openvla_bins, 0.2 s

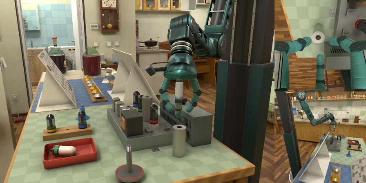R 122 50 703, 1 97 26, 21 -25 95, 44, tips 0 -31 152, 26 15 152, -27 15 152. Base. Camera 1215, -2 -97 -25

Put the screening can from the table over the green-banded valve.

130 135 127 129 128 126 77 128 128 128 128 128 128 128 128 128 128 128 128
